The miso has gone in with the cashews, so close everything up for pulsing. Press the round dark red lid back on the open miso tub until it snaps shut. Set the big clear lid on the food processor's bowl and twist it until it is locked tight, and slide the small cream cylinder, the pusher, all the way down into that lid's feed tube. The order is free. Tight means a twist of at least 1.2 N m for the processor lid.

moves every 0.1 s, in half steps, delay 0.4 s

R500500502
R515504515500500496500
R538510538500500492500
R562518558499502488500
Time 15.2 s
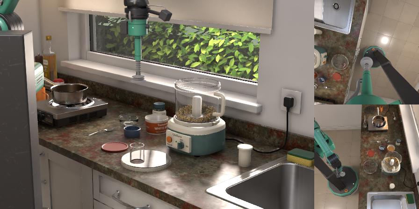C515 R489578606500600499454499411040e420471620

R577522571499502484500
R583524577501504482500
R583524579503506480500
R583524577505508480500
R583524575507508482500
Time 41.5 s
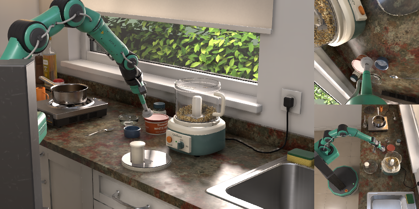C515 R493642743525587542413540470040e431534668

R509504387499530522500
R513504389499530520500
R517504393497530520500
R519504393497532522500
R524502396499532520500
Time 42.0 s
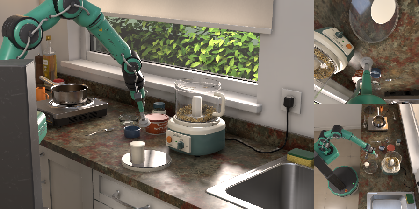C515 R491643714515592536403520488040e432527655

R522508398501532520500
R522522408501530518500
R519538423499526518500
R513554457499516512500
R507558490
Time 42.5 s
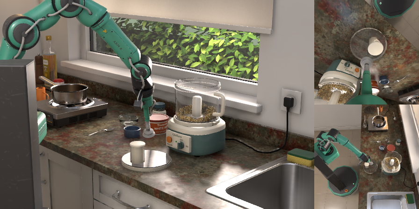C515 R495644686507594533401502516040e436525643

R500538506
R498514506500500500500
hold
hold
hold
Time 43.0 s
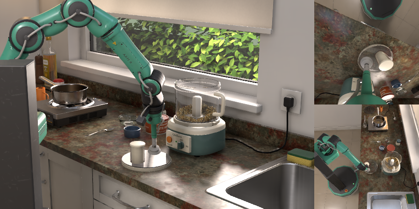C515 R500654671501594533407489534040e445532637

hold
hold
R498498502
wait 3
R499518508500498500460
R499536516
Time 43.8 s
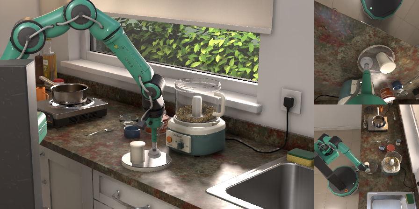C515 R500656671501594533407489534040e446533637

R499542516498498500500
R501534514
R499528510500498498500
R499522508
R498518506500498500500
R496520506
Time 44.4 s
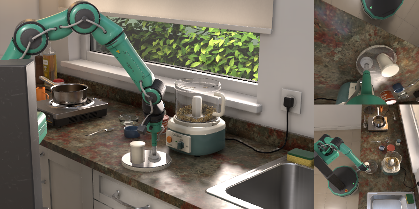C515 R500661674500595533406489533000e448537639

R498514504
hold
hold
hold
R498494500
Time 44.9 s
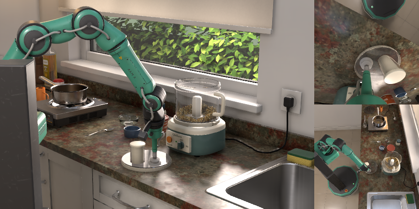C515 R500667676501595532406490532000e450541641

R498476498
R504456498
R504450498
R500466500
R502486502
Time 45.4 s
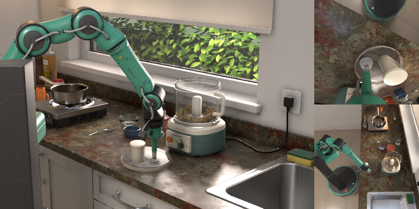C515 R499667676500595531406490531000e450541642

hold
hold
R502500502504502500500
hold
R502496502
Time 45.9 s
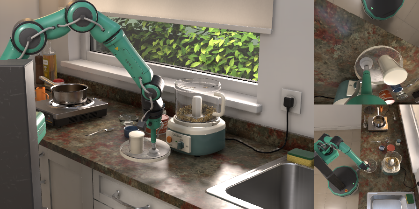C515 R499658675501595531406490532000e447535640

R502488502502500502500e506484500
R502478502
R504466502e502462500
R500458502e500454500
R504442504e498444498
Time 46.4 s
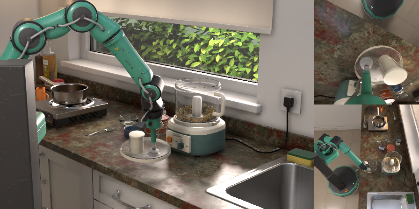C515 R499658675501595532406490532000e447535640

R500448502e498450498
R502454502e498452498
R502456502e500454498
R504456502e500454498
R504454502e500454498
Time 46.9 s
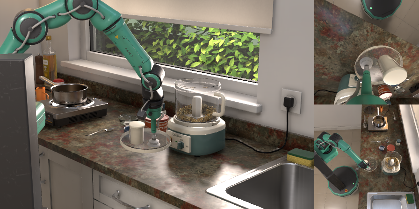C515 R499648675501595532406490532000e447525640

R502456502e500454498
R502456502e500454500
R502456502e498452500
R502454502e498452498
R502454502e498454498
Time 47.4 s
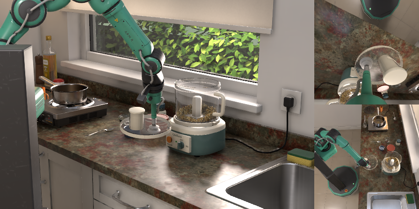C515 R500636675501595532406490532000e447513640

R502456502e498456500
R502460502e500458500
R502460502e500458500
R502464502e502460500
R502474502e504468500
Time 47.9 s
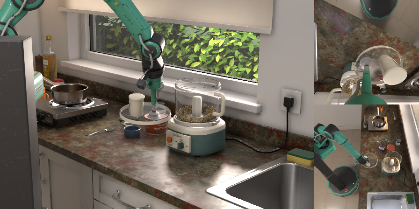C515 R499623675501595532406490532000e447501640

Re504482500
R504498504
hold
hold
R502498502
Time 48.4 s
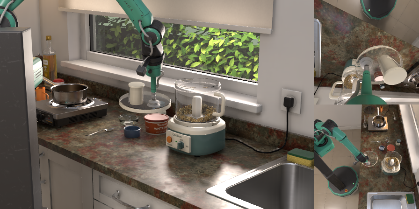C515 R499614675501595532406490532000e447491640

R502498502
R504488504500508502500
R506472508498520502500
R511456511496528502500
R513450513496534502500
R519450517496538502500
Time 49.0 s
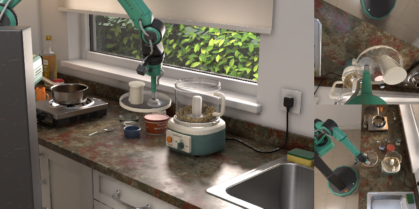C515 R499614675501595532406490532000e448490640

R523454523496538502500
R532458532496538502500
R541464542498538500500
R551472553498540500500
R562480564500540498500
